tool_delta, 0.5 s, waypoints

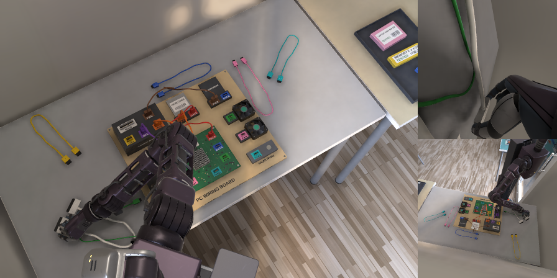R -385 1553 377, -75 61 24, -30 0 -95, 29, tips 12 10 104, 12 67 105, 6 37 54, -8 34 49, -18 34 44. Base. Camera 1583, 3 92 40, 100 -3 0

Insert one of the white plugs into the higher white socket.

R449499465500500500485t501523496i502479496m500501498r500501498l500501499 B500500500
